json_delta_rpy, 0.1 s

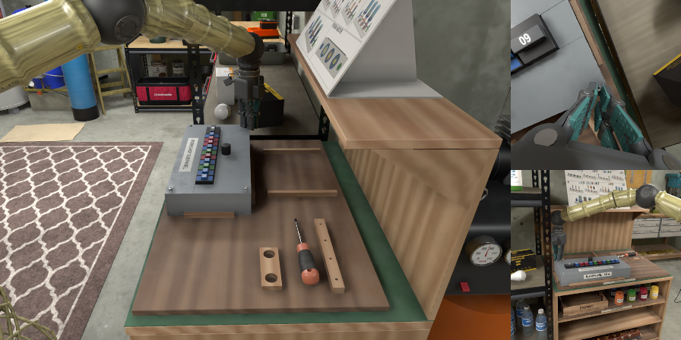R 937 144 96, 0 0 -100, 92 39 0, 8. Camera 472 -843 558, 38 77 -50, 90 -44 1

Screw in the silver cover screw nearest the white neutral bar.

{"arm": {"position": {"x": -4.4, "y": -0.5, "z": 0.1}, "rotation": {"roll": -0.3, "pitch": 0.0, "yaw": -11.4}, "grip": 0.00}}
